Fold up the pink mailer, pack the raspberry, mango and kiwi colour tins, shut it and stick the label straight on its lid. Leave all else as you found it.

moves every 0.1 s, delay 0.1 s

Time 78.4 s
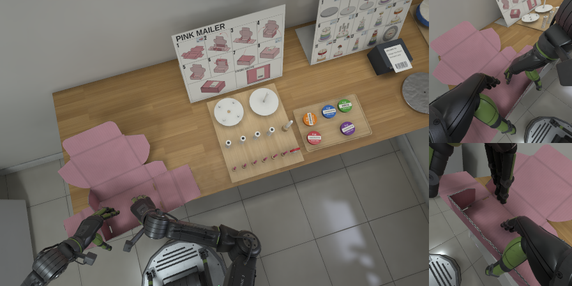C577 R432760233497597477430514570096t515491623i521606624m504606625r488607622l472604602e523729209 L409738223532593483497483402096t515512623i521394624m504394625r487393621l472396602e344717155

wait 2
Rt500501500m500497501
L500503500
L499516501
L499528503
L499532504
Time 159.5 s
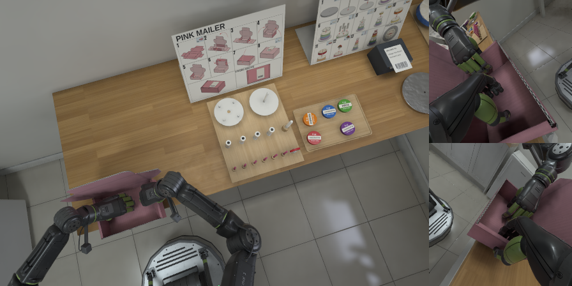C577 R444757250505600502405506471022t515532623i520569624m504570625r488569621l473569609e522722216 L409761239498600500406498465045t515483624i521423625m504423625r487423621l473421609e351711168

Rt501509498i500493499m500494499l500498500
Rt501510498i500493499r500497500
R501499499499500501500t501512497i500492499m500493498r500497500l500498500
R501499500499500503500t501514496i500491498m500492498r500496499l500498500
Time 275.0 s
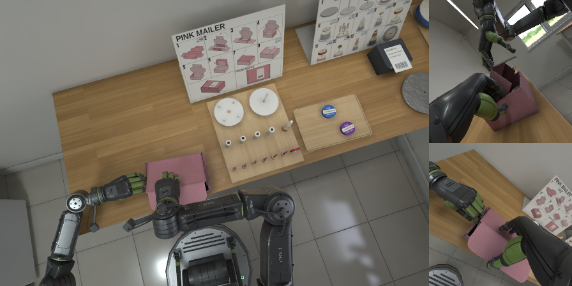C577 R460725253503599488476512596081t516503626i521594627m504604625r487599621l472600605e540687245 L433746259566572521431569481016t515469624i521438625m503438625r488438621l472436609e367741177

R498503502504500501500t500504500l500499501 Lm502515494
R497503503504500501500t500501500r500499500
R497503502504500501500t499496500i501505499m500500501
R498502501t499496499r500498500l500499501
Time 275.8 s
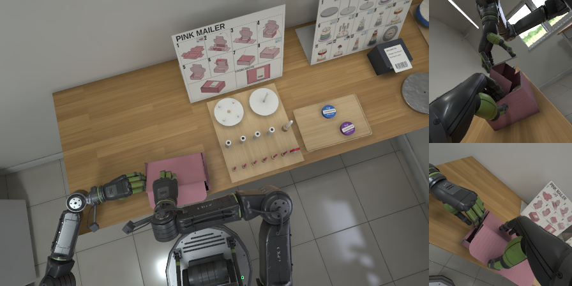C577 R458727255501600496476504597079t515503625i521594627m504602626r487597621l472596606e539687245 L433746260566572521431569480016t515469624i521438625m506438625r488438621l472436609e367741177

R500500505495500499500i500501499m500499500r500499500l499500500 Lm499515494
R497502512489500498500i500502499
R496506513
R498509510501500500500t500501500i500503498l500501499 Lm500515494
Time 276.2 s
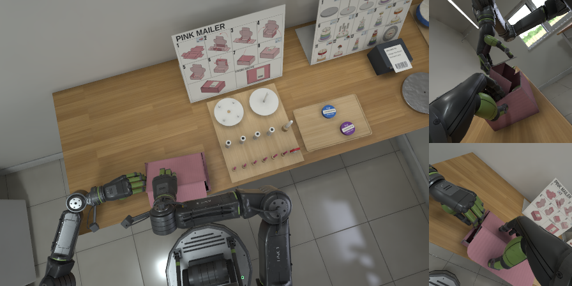C577 R457727257503599488476512596077t515504625i521592628m504601625r487596621l472595607e537689245 L433746259566572521431569480016t515469624i521438625m505438625r488438621l472436609e367741177

R499512508508500501500t500503500i500503498m500499500
R499514508510500502500t500502500i500503498
R499514510508500502500i500504498
R499513512i500504498r500499500e502504501
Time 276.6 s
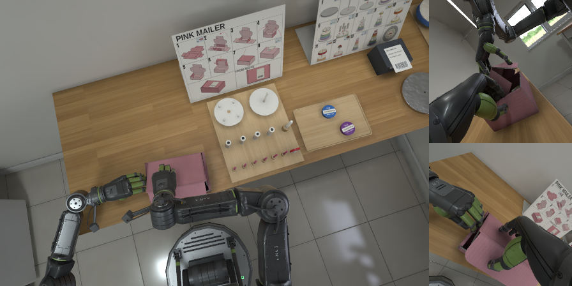C577 R456732261502600495476505597079t515501625i520591628m504600625r487596621l473593608e537691246 L433746259566572521431569481016t515469624i521438625m504438625r488438621l472436609e367741177

R500509510t501505501i501504498
R500504506i501504498
R501502503t501507501i501504498
Ri500505498
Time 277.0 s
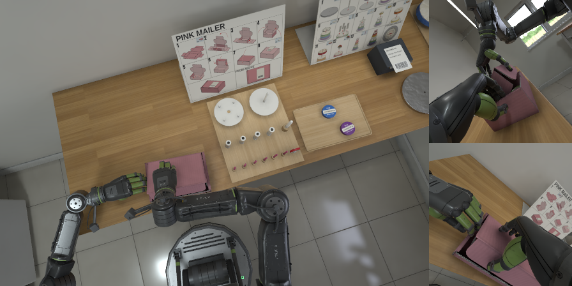C577 R455735264501600498475502597082t515498625i521591628m504600625r487595621l473593608e538692246 L433746259566572521431569481016t515469624i521438625m504438625r488438621l472436609e367741177

hold
R501505501505501501500i500504498
R502512499510501503500i500504498
R502514495510500503500t500506500i500503498
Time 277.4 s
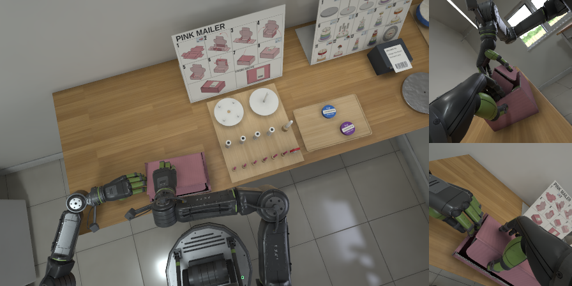C577 R455737264500600503476497597082t515499625i521592628m504600625r487595621l473593608e538693246 L433746259566572521431569481016t515469624i521438625m504438625r488438621l472436609e367741177

R503513492508500502500t500506501i500503498
R502510493505500501500t500505501i500501499
R502507497t500503500i501498499
R502505499500500500500t500503500
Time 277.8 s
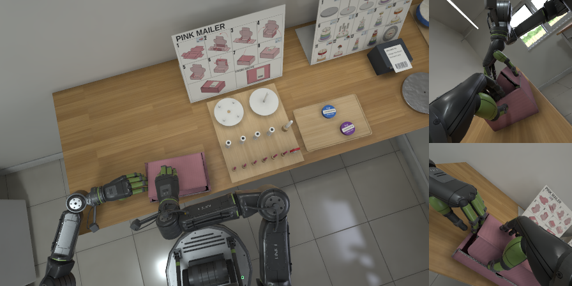C577 R456740262497599513476486596083t515500625i520596627m504600625r487595621l473593608e539694247 L433746259566572521431569481016t515469624i521438625m504438626r488438621l472436609e367741177

hold
Lm501515493
R501503500 L501507500
L499498499
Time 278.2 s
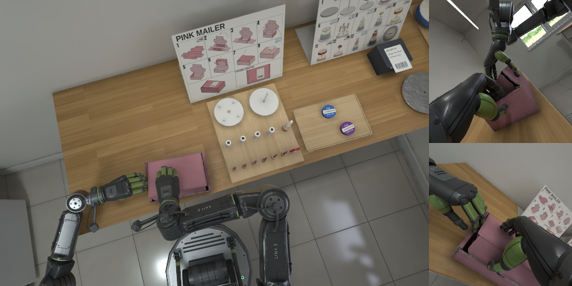C577 R456740262496599514476486596085t515500625i521599625m504600625r487595621l473593608e539694247 L433746259566572520431569480016t515469624i521438625m504438626r488438621l472436609e367741177

Rt500504501i500493502 L496488498
L489478495
R503501497 L484470491m500492504
R507501491 L481470489m499487506e490483491
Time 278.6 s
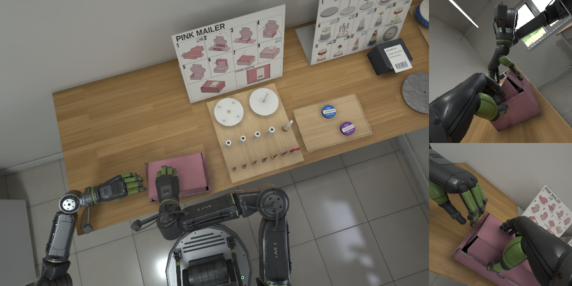C577 R456741262496599514476485596085t515499625i521598626m504600625r487595621l473593608e539694247 L428738257565574519429568479010t515469624i521438625m505450620r488438621l472436609e364737175

R509501486 L484474491m499488505
R510501484500500500500i499493501 L492485495
R509502484
R507504483501500500500
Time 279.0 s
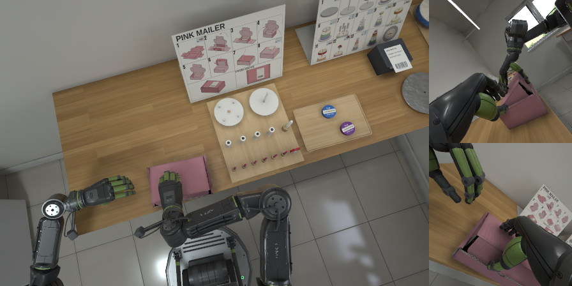C577 R459741257496599515476484596084t514500625i521598626m504600625r487595621l473593608e541694247 L423731255565574519429567479015t515469624i521438625m504439625r488438621l472436609e362733173

R506505482502500500500e498498500
R505506481502500500500t501503500e496498500
R504507482502500500500
R503509486502500500500
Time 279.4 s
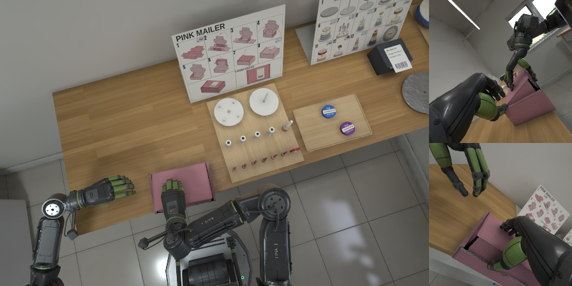C577 R460742250495598519476480595084t514500625i521599626m504601625r487595621l473593608e540693247 L424731255565574519429568479015t515469624i521438625m504438625r488438621l472436609e362733173

R503512489502500500500
R503516490502500500500t501506501i500494501m501497501r500499500l500502499
R503517494502500500500t501508500i500494500m501497500r500498500l500501500
R502508497t501507500i500496500
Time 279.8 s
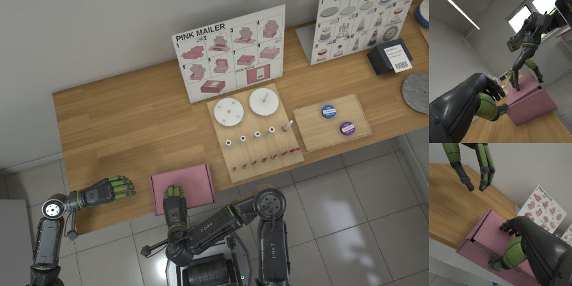C577 R461747246495597524477476594076t515506625i521595626m504600625r488594621l473593608e537696247 L424732255565574519429568479015t515469624i521438625m504438625r488438621l472436609e362733174

Rt500506500i500495500m500496500r500498500
Rt500508500i500493500m500494500r500497500l499498501
Rt500510500i500492501m500493501
Rt501511499i500492500m500493500r500497500
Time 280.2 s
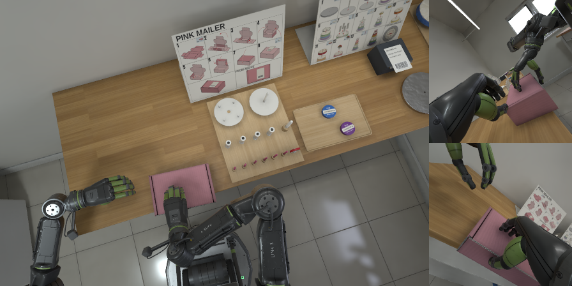C577 R461747246494597524477475594072t515508625i521592626m504598625r488591621l472592608e537696247 L424731255565574519429568479015t515469624i521438625m504438625r488438621l472436609e362733174

Rt501511499i500492500l500498501
Ri500492500m500494500r500498500
Rt500509499m500494500r500497500l500497501
Rt500506500i500495501m500495501 L502499500
Rt500503500i500496500m500496500
Rt500502500i500497500
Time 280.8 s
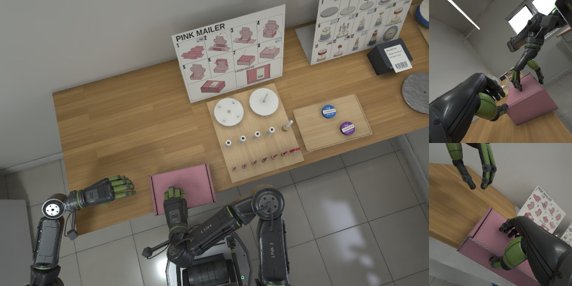C577 R461747246494597525477475594069t515508625i521591626m504595625r488587621l472589609e536696247 L424732255565574519429568479015t515469624i521438625m504438625r488438621l472436609e362733174

Rt500501500i500498500m500498500
Rt500501500
Rt501500500i500499500
R500502504499499500500t500499500
R498503510
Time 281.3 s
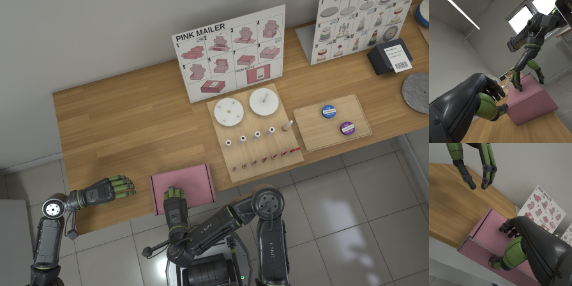C577 R461747246494597524477475594071t515507624i521590625m504595625r488587621l472589609e536696247 L424732255565574519429568479015t515469624i521438625m504438625r488438621l472436609e362733174

R497504516499498500500
R497503519499497500500
R497503521499497500500e509500500
R496503522499498500500
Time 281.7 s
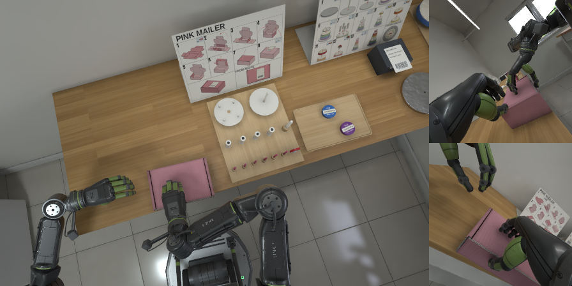C577 R459747253493597525474474593072t515505624i521590625m504593624r488587621l472589609e539697247 L424731255565574519429568479015t515469624i521438625m504438625r488438621l472436609e362733174

R496503521499498500500
R497502520499497500500
R500491511
R502476500
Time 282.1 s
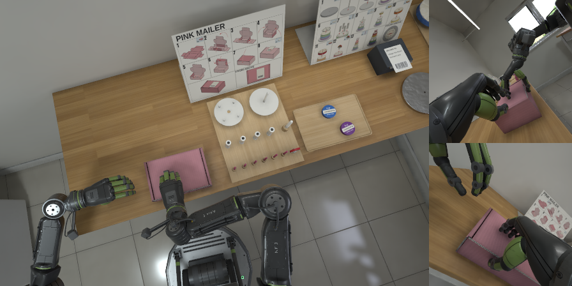C577 R457747261493597524470475592072t515505624i521590625m504594625r488587621l472589609e542697247 L424732255565574519429568479015t515469624i521438625m504438625r488438621l472436609e362733174

R503462493t500498500i500501500m500497500r500504500l500504499e503478495
R504456490e503474493
R503469492e502482495
R502488497
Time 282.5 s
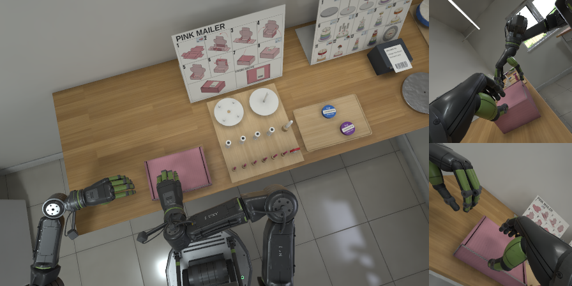C577 R458731258492597524470475592072t515504624i521590625m504591625r488590621l472591609e544688245 L424731255565574519429568479015t515469624i521438625m504438625r488438621l472436609e362733174

hold
hold
R501499499
R501496498 L502496499
